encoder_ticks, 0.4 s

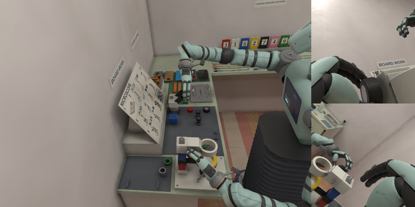R joints 99 30 -47 61 138 -86 -14, 558 66 1158, 0 27 -96, -2 96 27, 60, tips 13 3 104, 17 76 105, 3 76 105. L joints 10 30 15 109 124 -37 -38, 524 285 1018, 65 -71 -28, -46 -7 -88, 36, tips 13 -14 104, 18 -63 105, 4 -63 105. Torso joints 222. Base. Camera 492 776 1681, 23 -75 -62, -97 -20 -12
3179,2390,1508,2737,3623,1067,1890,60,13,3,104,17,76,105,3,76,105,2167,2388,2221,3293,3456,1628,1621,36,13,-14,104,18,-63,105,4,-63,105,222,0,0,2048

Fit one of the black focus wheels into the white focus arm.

3179,2391,1508,2737,3623,1067,1890,60,13,3,104,17,76,105,3,76,105,2169,2385,2209,3301,3437,1643,1626,21,14,-35,99,17,-49,102,4,-56,103,222,0,0,2048
